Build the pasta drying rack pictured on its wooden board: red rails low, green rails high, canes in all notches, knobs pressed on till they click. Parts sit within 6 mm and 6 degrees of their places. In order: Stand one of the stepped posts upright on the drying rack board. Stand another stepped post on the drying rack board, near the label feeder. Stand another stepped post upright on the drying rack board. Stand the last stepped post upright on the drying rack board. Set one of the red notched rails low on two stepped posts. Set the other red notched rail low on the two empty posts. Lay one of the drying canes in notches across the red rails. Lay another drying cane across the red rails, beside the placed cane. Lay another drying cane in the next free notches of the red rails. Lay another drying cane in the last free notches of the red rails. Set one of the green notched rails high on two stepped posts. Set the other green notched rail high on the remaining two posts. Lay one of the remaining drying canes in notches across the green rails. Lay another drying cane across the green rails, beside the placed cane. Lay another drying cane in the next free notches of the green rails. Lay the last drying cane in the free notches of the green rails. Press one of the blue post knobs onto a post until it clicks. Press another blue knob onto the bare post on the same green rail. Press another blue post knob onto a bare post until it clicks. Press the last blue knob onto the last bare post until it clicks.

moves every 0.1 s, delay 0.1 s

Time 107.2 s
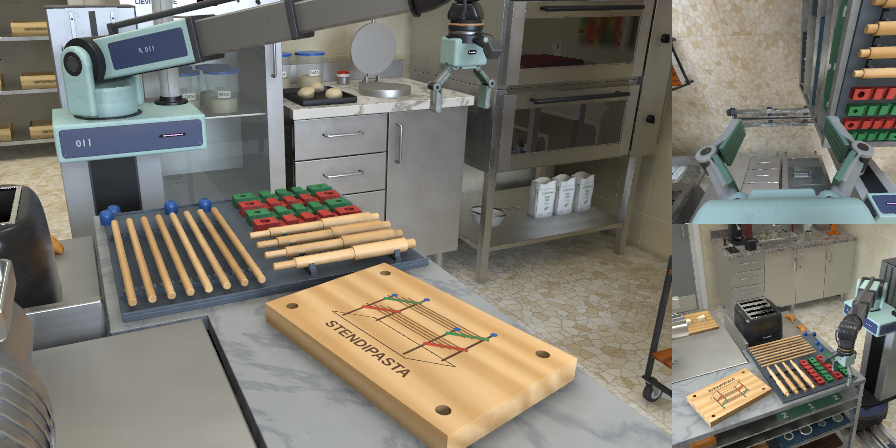C521 R559553547500600500408500460096e536501556

hold
R500497500
R500490500e500490500
R500481500e500481500
R500475500e500475500
R500476500e500476500
R500483500e500482501
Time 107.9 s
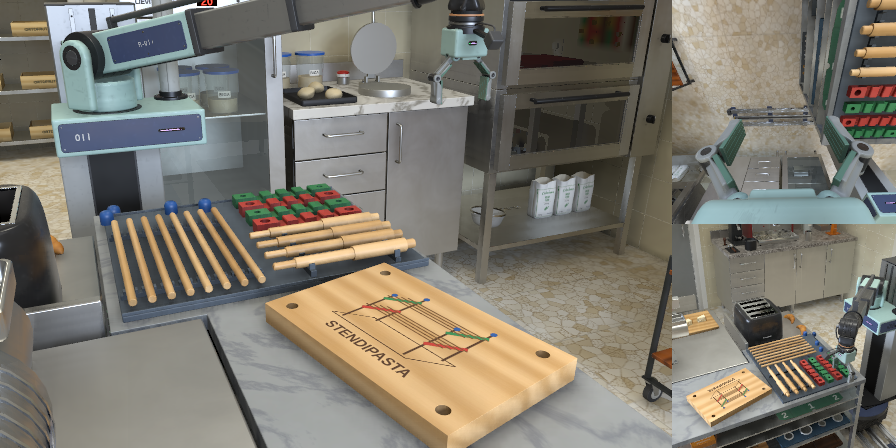C521 R559548547500600500408500460096e536496556

Re500491500
hold
hold
hold
hold
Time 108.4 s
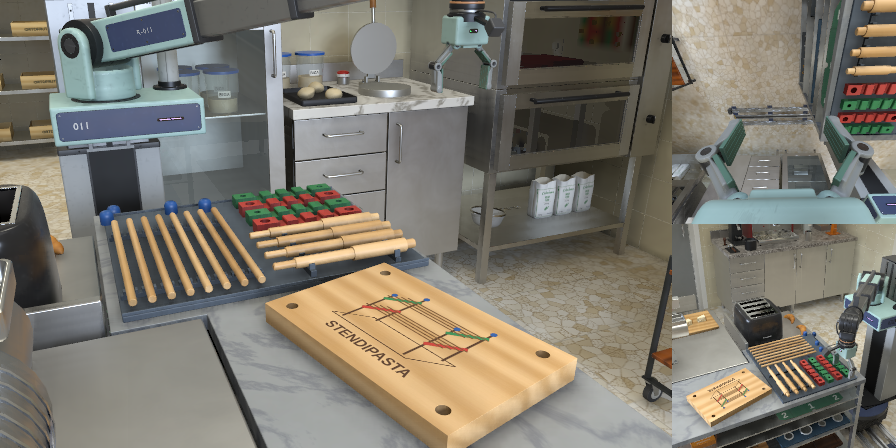C521 R559544547500600500408500460096e536492556

hold
R498491498500498500460
R495484494500496499460
R488485486501491497460
R482494479502486495460
R475508471502481494460
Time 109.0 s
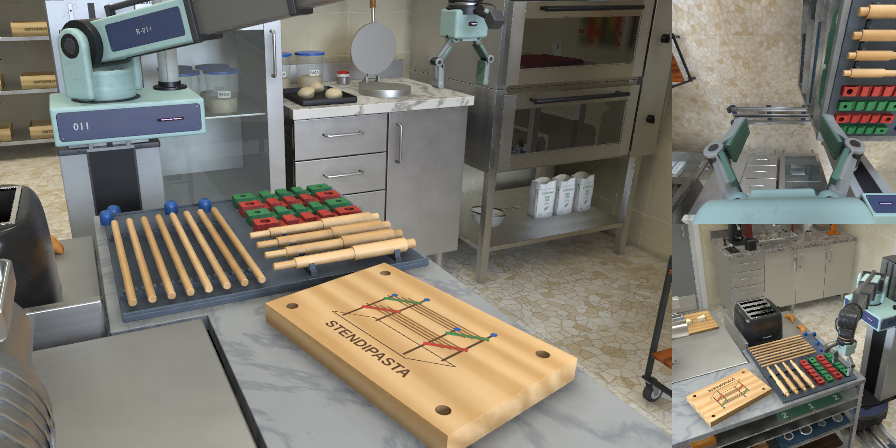C521 R557540545501600500410501456078e534489555

R471518467502478493477
R469524465501477492500
R469525464501477491500
R469524464500476491500
R469523464500476491500
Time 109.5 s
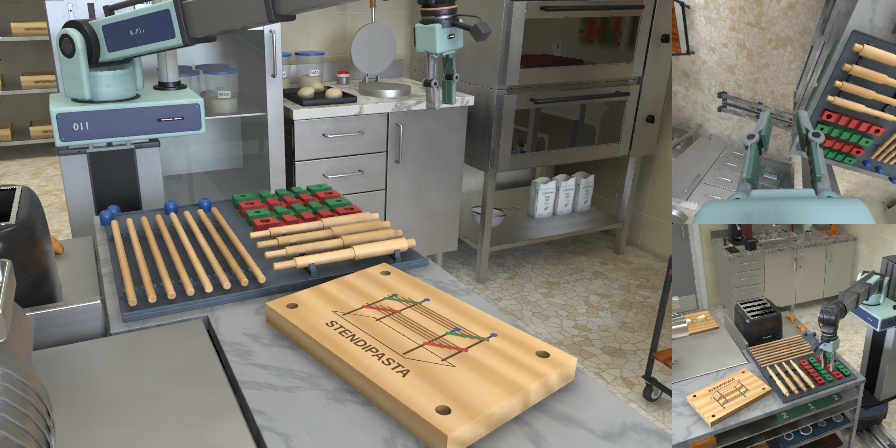C521 R546546532511599504428511432032e519495542

R469522464499476491500
R469521464499477491500
R469521464498477491500
R469522464497477491500
R469522464497477490500
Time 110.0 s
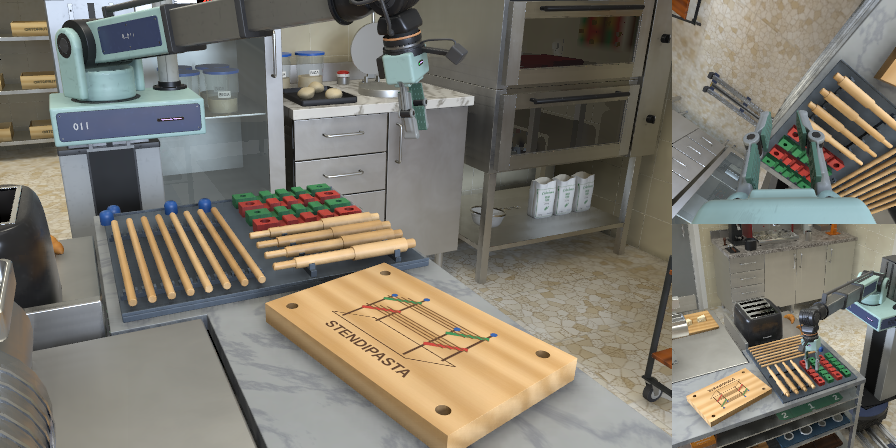C521 R533556517521597509456518412032e501504527

R469524464497477490500
R469525464496477490500
R469525464495477490500
R469523464495477489500
R468522464495478489500
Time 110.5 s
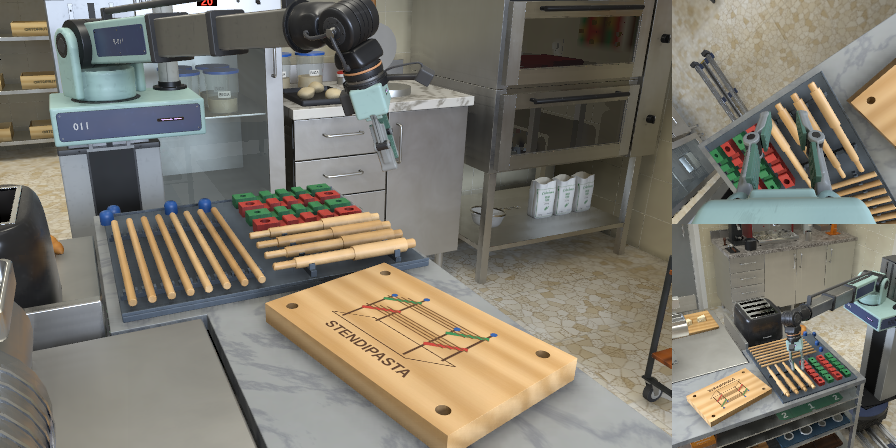C521 R520566502531594513490517402032e485514512

R469520464494478489500
R468520465494478489500
R469523465493479489500
R470527466493480489500
R477533473494484491500
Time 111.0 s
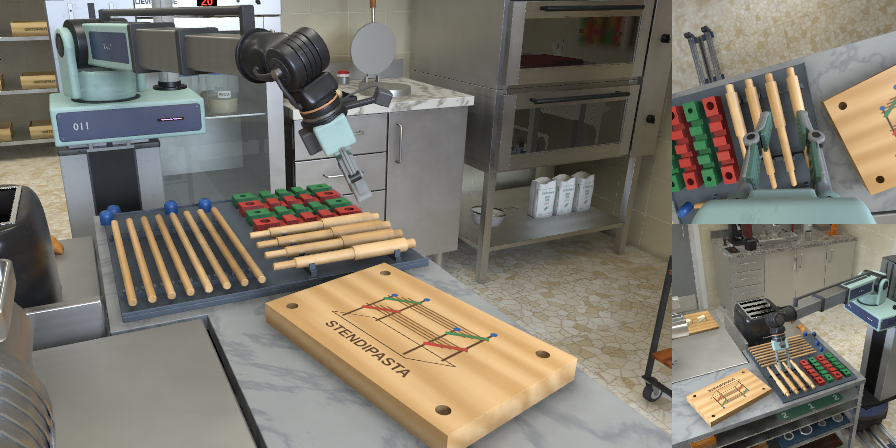C521 R507574488541589518524508403032e468525497

R484534481496489494500
R492526490498494497500
R497514496
hold
R499501500
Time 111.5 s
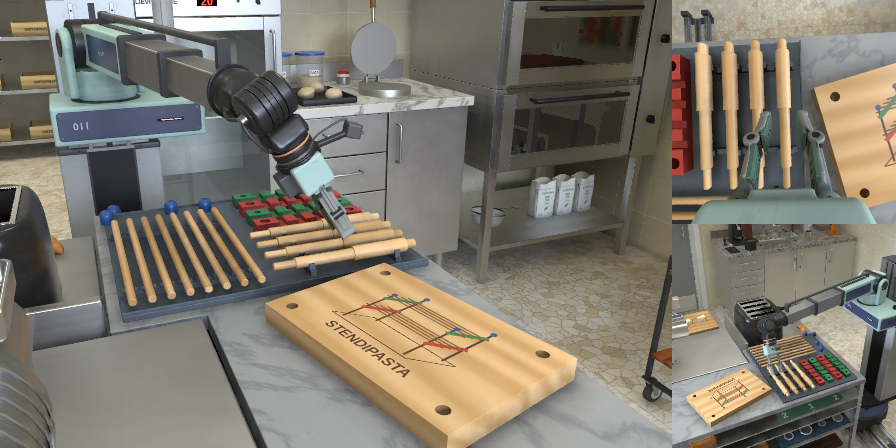C521 R501586480546587520539500408032e460536489

hold
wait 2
R499510500
R498521500
R498529499
R499529499
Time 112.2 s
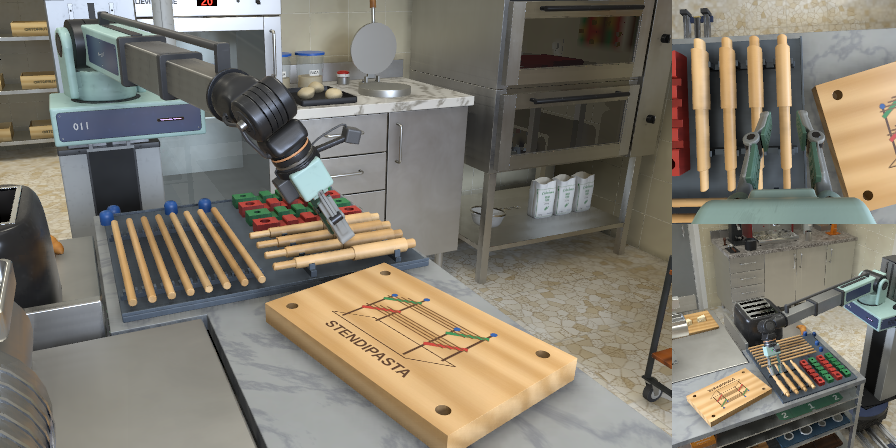C521 R500589480546587520539500408032e460539489

R500525500
R500520500
R500512500
hold
hold
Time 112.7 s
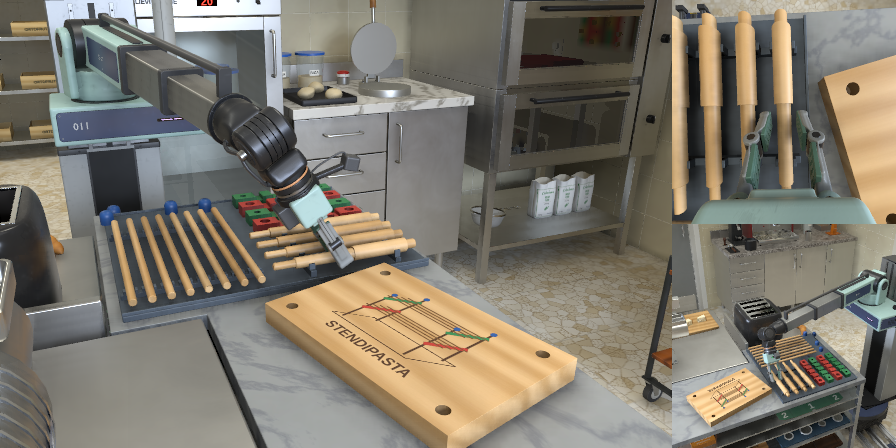C521 R500599480546587520539500408032e460547489

hold
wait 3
R500500500500500500468
hold
hold
hold
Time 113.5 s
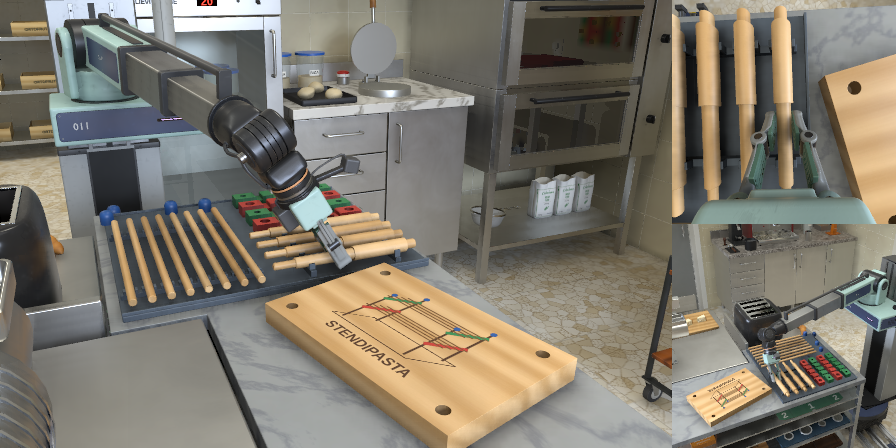C521 R500599480546587520539500408017e460547489

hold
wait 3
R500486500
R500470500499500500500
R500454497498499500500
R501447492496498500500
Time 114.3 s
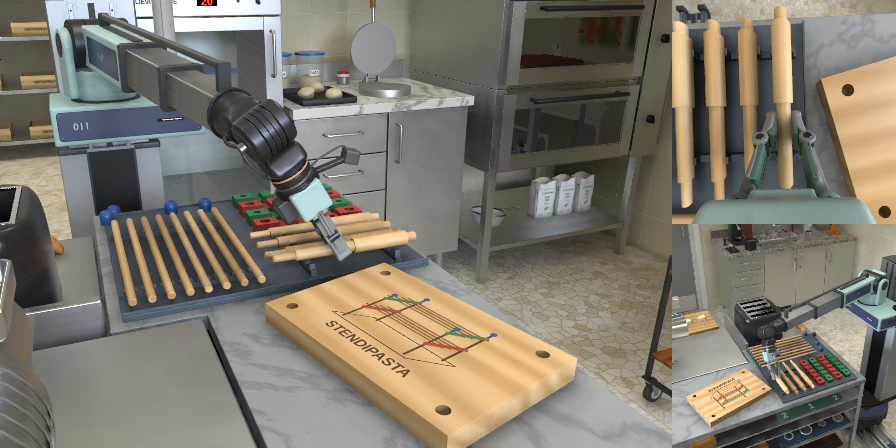C521 R500594480546587519539500408016e460544489

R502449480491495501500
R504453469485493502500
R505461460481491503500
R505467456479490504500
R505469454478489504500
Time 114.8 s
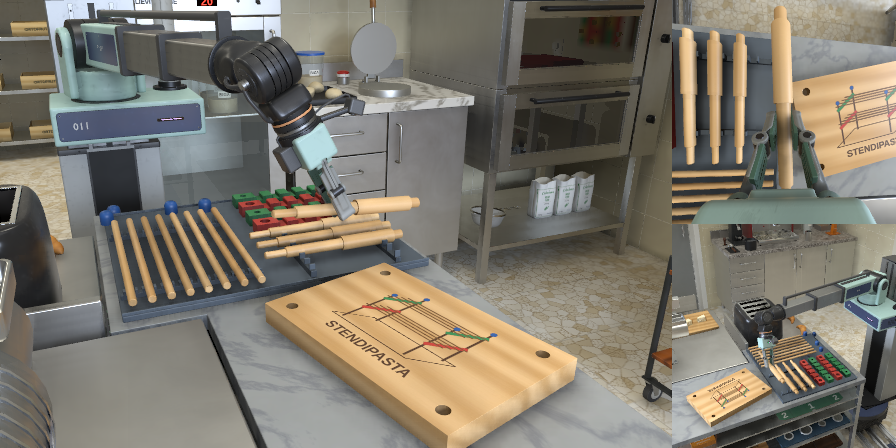C521 R501574469542590508547486413016e462525486

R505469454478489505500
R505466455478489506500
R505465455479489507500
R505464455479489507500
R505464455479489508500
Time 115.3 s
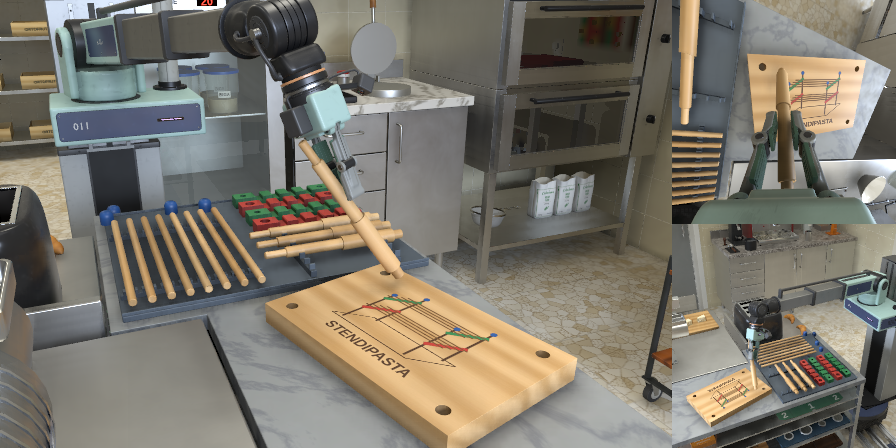C521 R503561450535592486562466429017e468512479

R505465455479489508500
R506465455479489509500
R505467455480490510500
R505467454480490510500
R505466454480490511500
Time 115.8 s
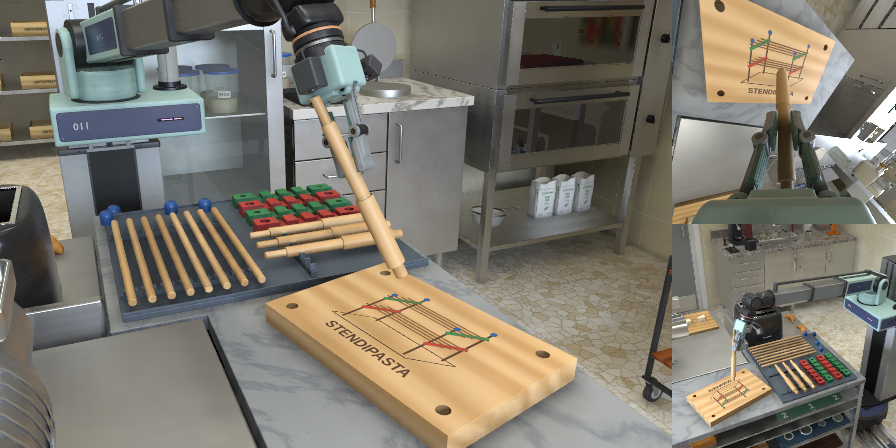C521 R505546432528589464576457452017e474501473

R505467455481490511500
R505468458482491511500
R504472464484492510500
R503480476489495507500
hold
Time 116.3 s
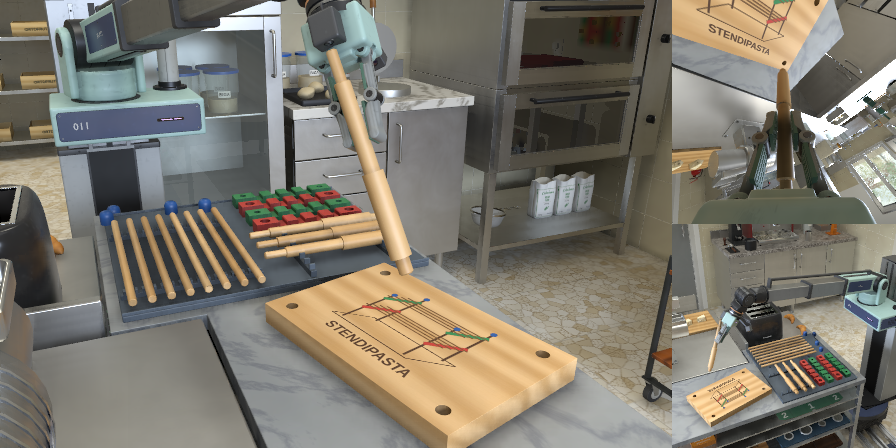C521 R507533414521581446588460474017e480492465

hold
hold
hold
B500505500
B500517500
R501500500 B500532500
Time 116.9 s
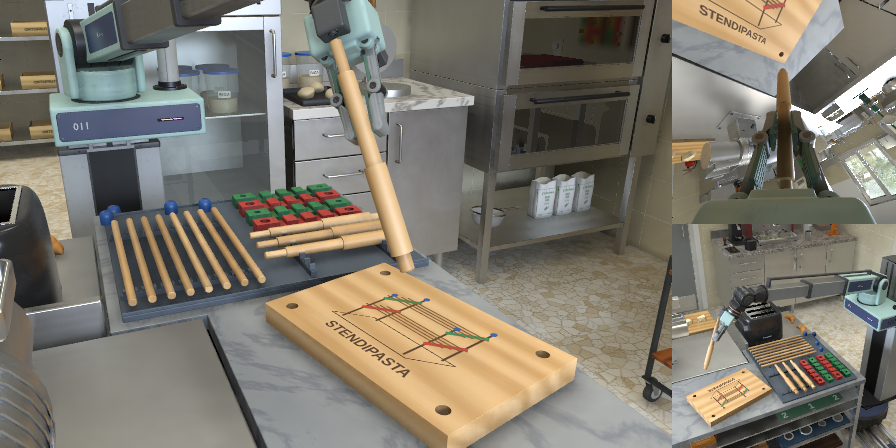C521 R508532412520580443589461476017e482491465

B501541500
B501539500
B500526500
hold
hold
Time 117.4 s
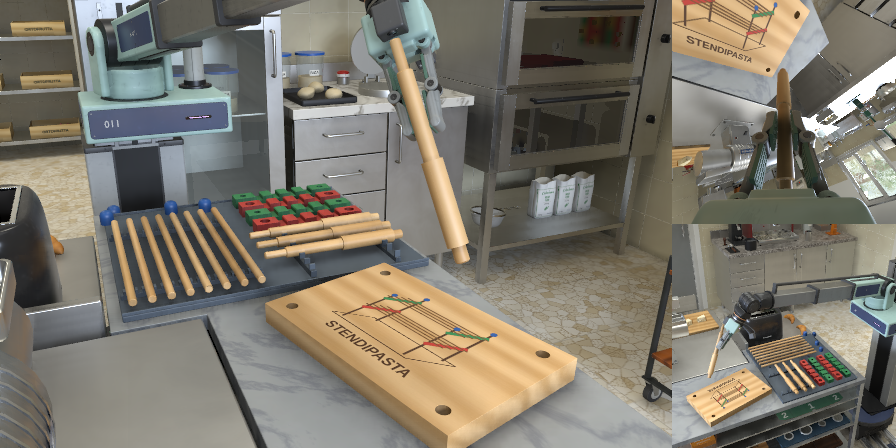C521 R524532419519580443589461476017e498491471

hold
hold
hold
hold
hold
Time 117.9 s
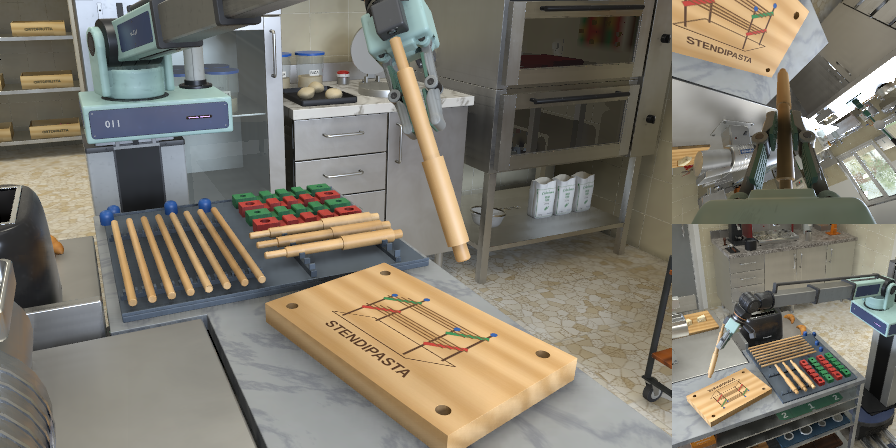C521 R523532419520580443589461476017e498491471

hold
R501505493497499502500
R502511484494497505500
R503520473489494509500
R504525464485493511500
R505529459483492514500
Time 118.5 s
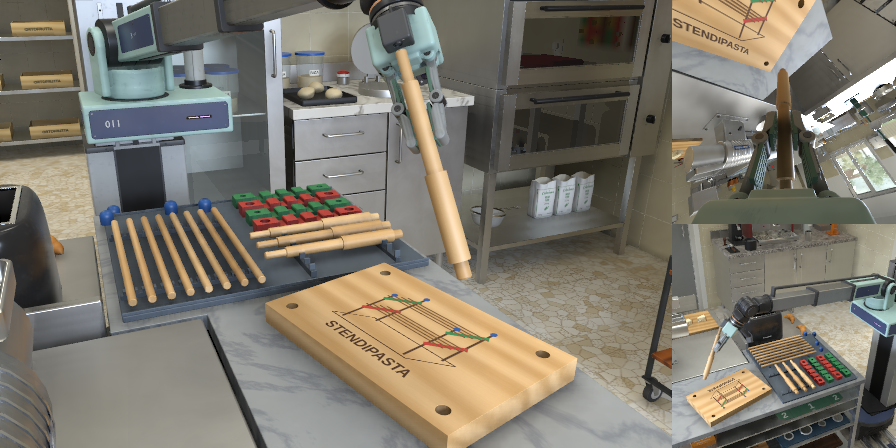C521 R524536413517577438592465482017e499495469

R505531456482492515500
R506533455482492516500
R505533455482493516500
R505532455483493516500
R505529458484494516500
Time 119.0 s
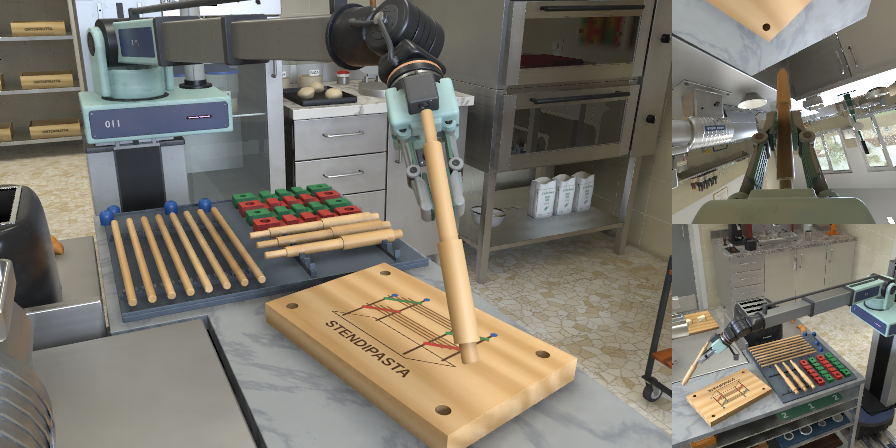C521 R526549395510562422599484499017e505514460

R504530466487495513500
R503529476490497510500
R502523486
hold
hold
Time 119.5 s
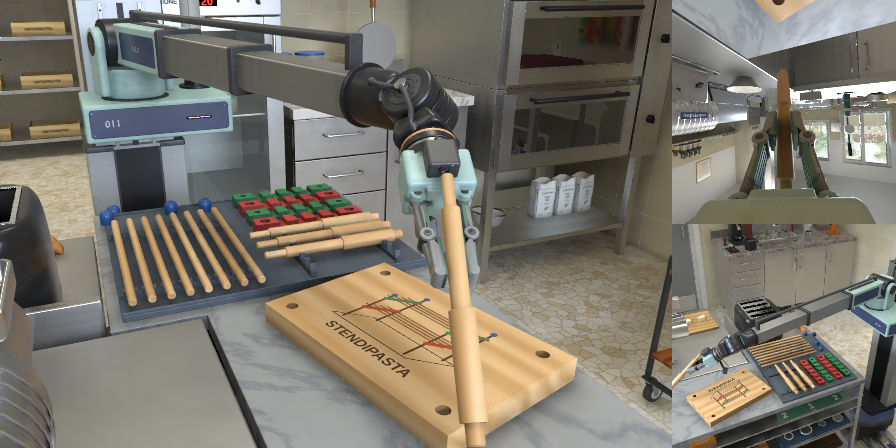C521 R528561383505550414600500506017e510531453

hold
hold
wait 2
R498489503
R495481507502500500500
R486477519507502499500
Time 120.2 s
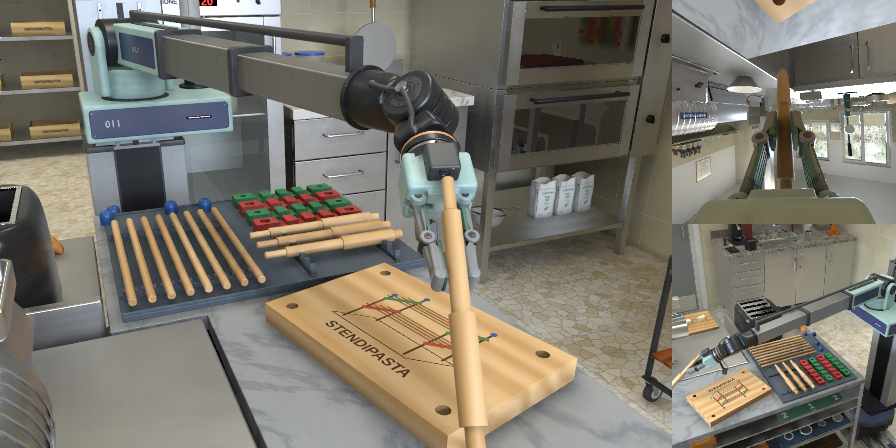C521 R527560383505550414600500506017e510532452

R477483532512504497500
R468492544517506496500
R462498552520508496500
R459499556522509496500
R458497557522509497500
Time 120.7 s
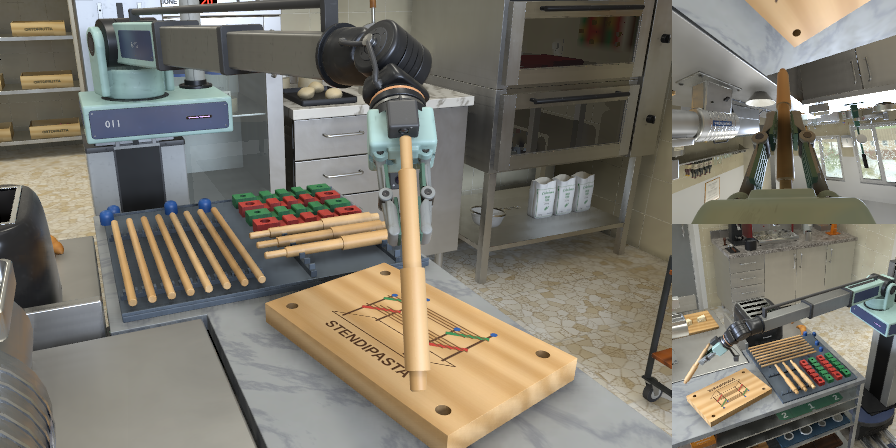C521 R516555398502566425600495498017e502520460

R458496558522509497500
R458496558522510498500
R458496558522511498500
R458495558521511499500
R459495557520511500500
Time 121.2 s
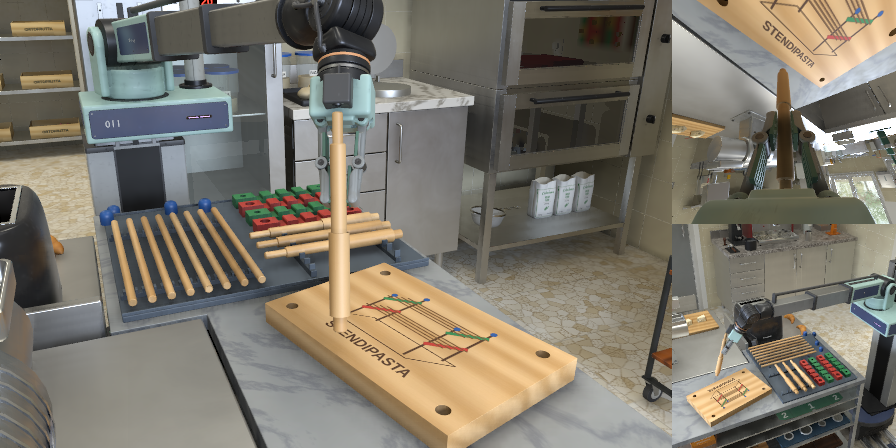C521 R499553422496586449598494483017e489508471

R462497552519510500500
R471507540515509500500
R480515526510506500500
R490515513
R496510506
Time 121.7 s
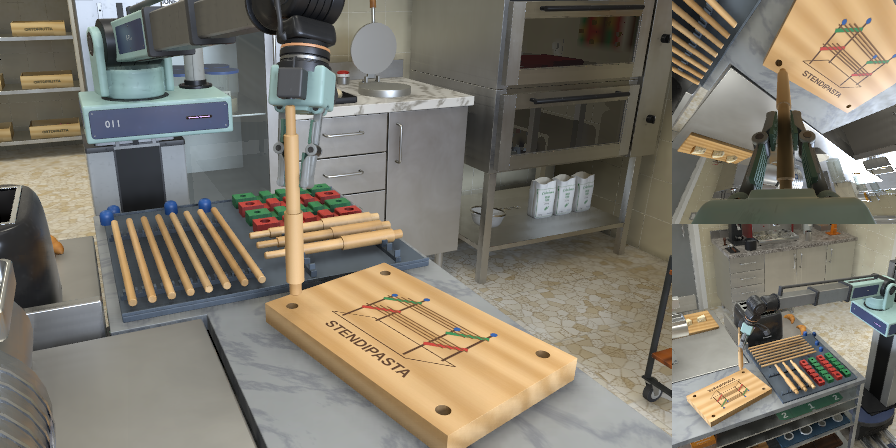C521 R486555440492595469595498470017e478504478

R499503502501501501500
hold
hold
R500500500500500500500
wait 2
R499506500
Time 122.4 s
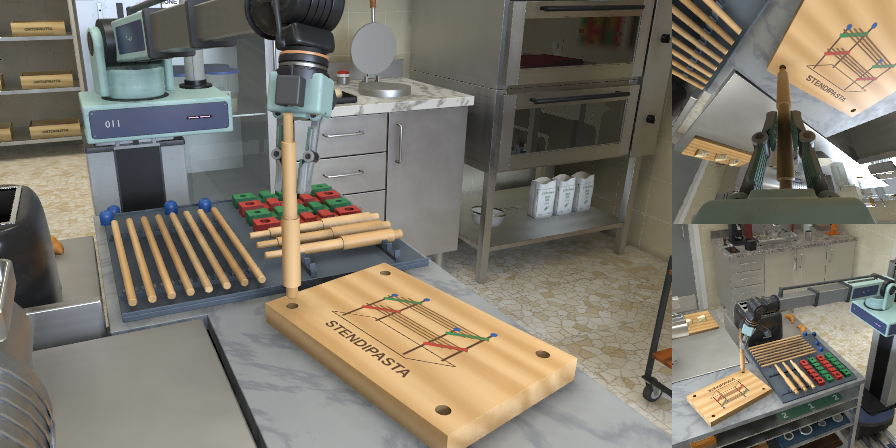C521 R486556441491595471595500469017e478506479

R499512500
R499517500
R499517500
R500516500
R500515500
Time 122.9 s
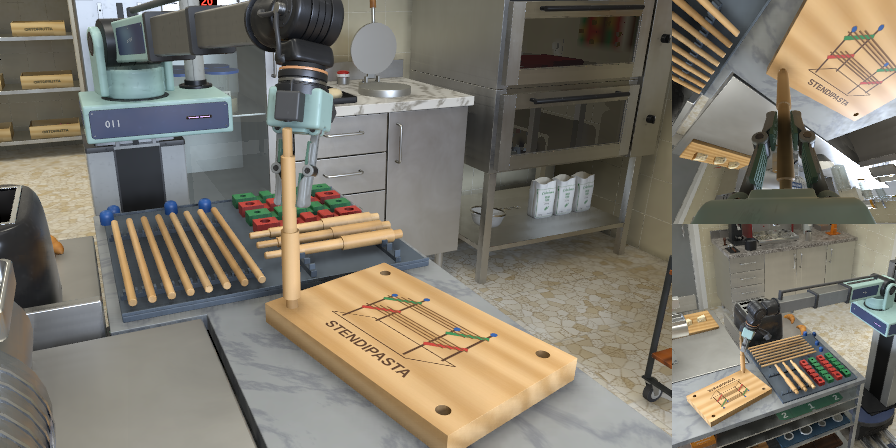C521 R486562441491595471595499469017e477510479

R500512500
hold
hold
hold
hold
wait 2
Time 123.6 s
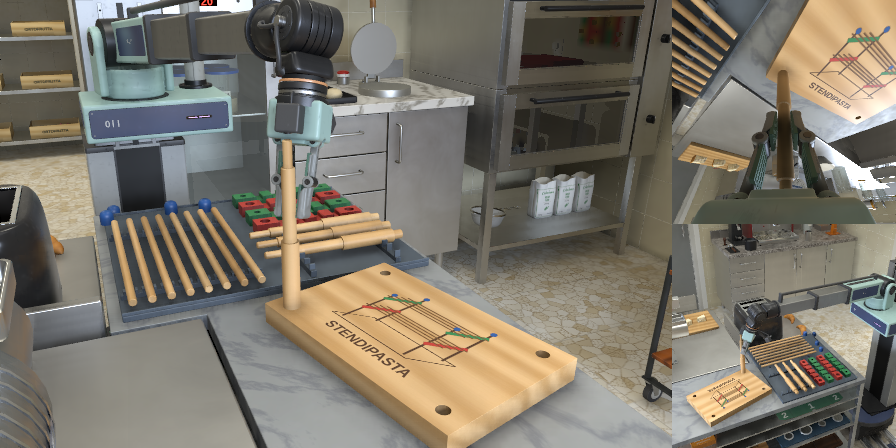C521 R486565441491595470595499469017e477513479

R500502500501500500515
hold
hold
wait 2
R500499500
hold
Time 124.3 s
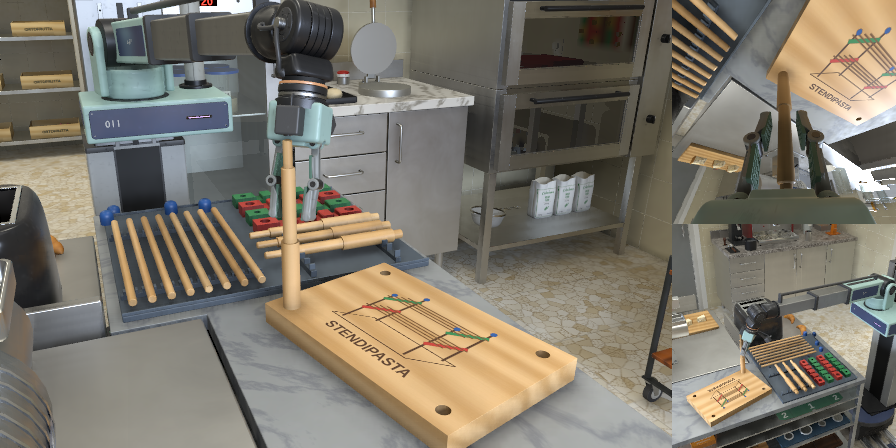C521 R486565441491595471595500469032e477513479

hold
hold
R502485504
R503472509500500499500
R504466516501502498500
R504473520502504496500
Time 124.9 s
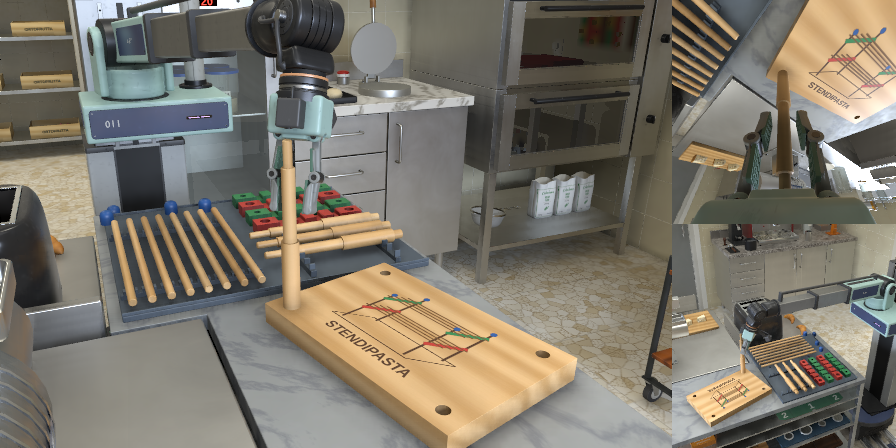C521 R486562442491595471595499469032e477510479

R506490524504509493500
R506507529507513490500
R507519532509516488500
R507524534510517487500
R507525535510518487500
